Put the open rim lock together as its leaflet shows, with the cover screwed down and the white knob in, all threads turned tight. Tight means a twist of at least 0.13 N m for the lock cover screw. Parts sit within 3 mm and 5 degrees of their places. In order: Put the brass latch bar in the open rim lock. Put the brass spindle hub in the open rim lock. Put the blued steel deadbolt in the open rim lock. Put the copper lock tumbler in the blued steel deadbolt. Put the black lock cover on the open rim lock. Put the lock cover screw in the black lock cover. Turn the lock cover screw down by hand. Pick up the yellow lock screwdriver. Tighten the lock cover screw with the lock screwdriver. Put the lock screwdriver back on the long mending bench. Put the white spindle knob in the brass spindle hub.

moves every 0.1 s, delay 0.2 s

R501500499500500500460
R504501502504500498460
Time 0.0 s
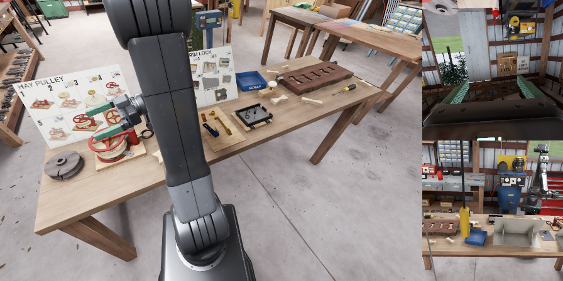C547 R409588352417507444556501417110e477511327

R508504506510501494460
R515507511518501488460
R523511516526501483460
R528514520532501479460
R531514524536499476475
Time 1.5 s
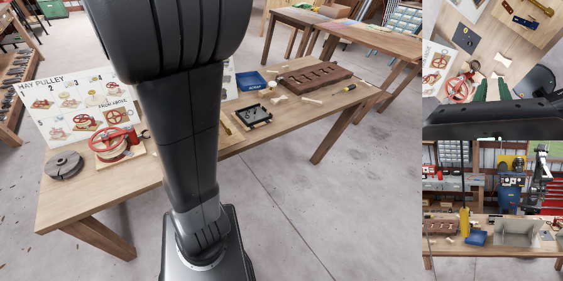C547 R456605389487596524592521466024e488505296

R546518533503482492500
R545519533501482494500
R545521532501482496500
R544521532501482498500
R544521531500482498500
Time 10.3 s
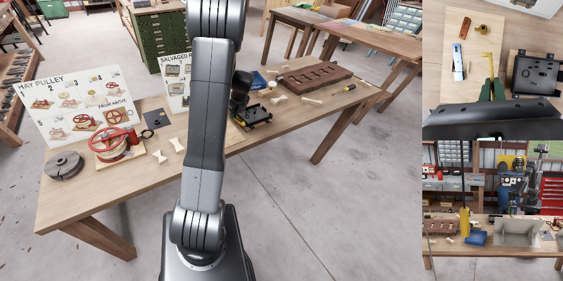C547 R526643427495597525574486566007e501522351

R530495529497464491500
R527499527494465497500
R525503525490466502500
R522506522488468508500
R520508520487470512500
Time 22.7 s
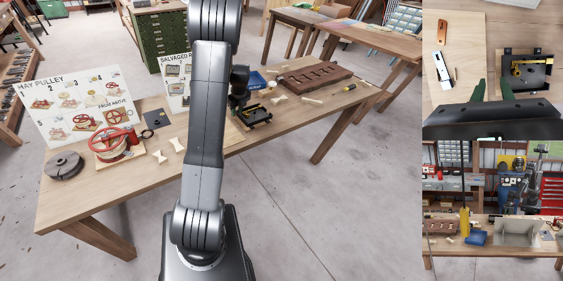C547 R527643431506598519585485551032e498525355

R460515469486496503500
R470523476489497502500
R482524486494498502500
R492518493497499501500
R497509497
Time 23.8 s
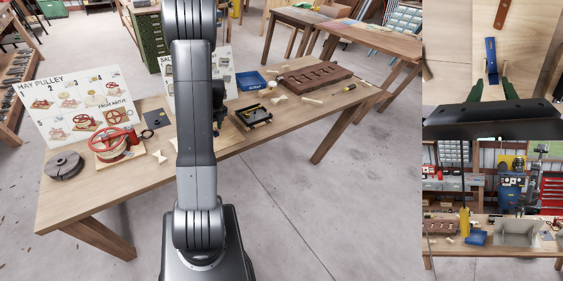C547 R502655413500600500580500560042e488525356

R501505499
R502511500
R502512500
R501509499
R500505498
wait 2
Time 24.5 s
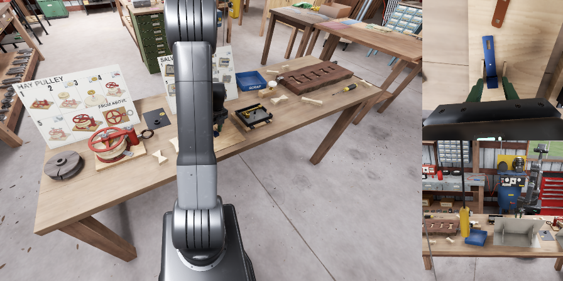C547 R503659413500600500580500560042e488527359

R500499499501500500460
R500499499501500500460
R500500499500500500460
hold
hold
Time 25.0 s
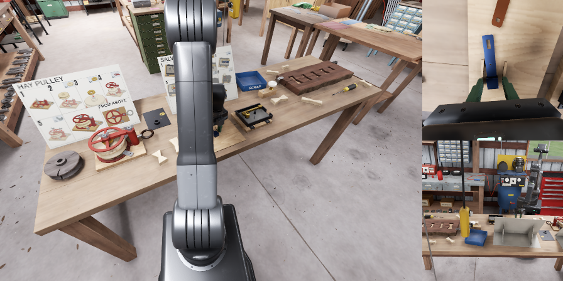C547 R503660413500600500580500560042e488527359

R500499500500500500474
hold
hold
hold
hold
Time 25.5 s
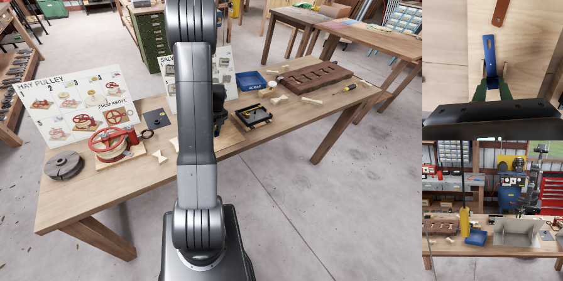C547 R503660413500600500580500560025e488528359

hold
R500489499
R501477499501499500500
R505466502503497500500
R513460507505493499500
R528466516510484496500
R542477524514477493500
R551488528515473491500
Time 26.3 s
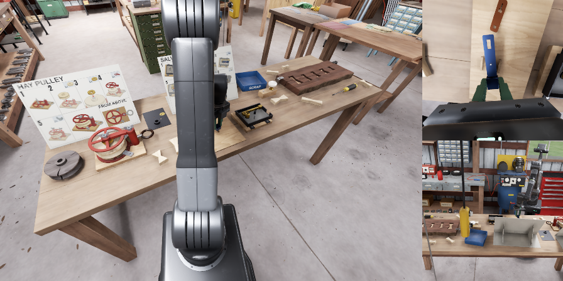C547 R506647415501600504576497565025e489521351

R554493529513471489500
R554496528508471488500
R554497527503471488500
R554499526497471490500
R553500524491471492500
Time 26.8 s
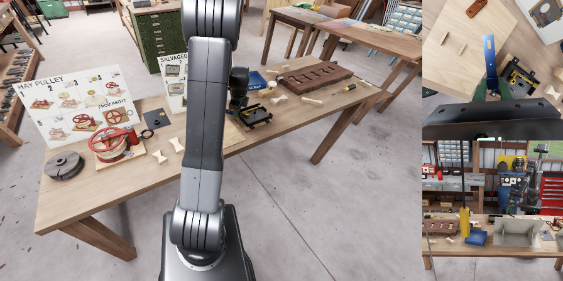C547 R532640430508596528534471590025e499522350

R552502523486470496500
R550504521483471500500
R546507519484473502500
R538510516487477503500
R523513509492486502500
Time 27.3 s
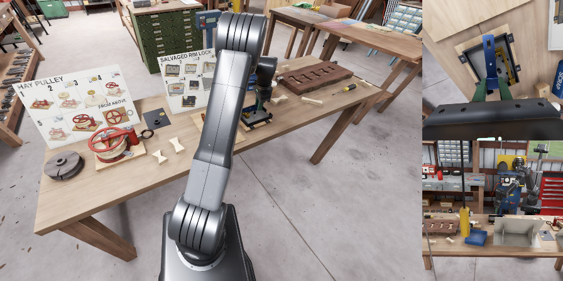C547 R560641443505599513478488597025e516538366

R510514503497494501500
R502507500500498500500
hold
hold
R499499499
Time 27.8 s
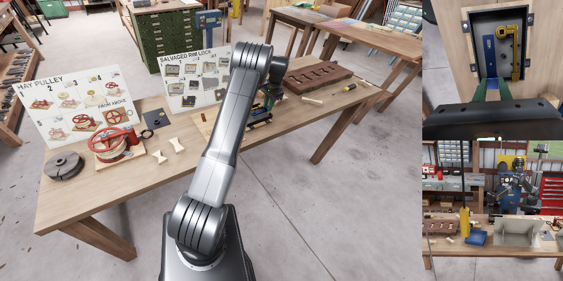C547 R572648447500600500456500590025e524553376

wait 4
R499502499
R499506499
R498508499
R498508499
R499509499
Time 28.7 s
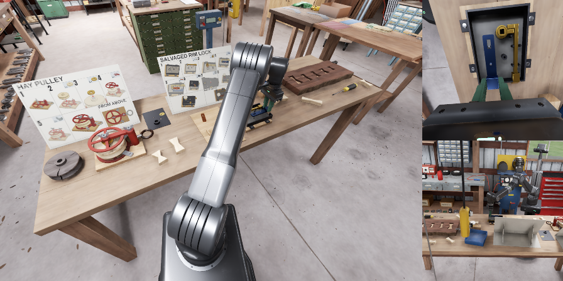C547 R572650448500600500456500590025e524554376

R500509499
R500508499
R499506499
R499503499
hold
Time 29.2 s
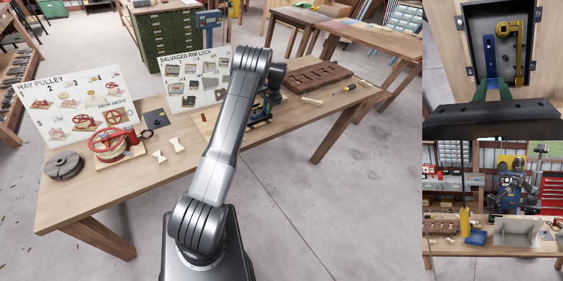C547 R572655448500600500456500590025e525556378

hold
R499501499500500500510
R499501499500500500509
hold
hold
R499493499
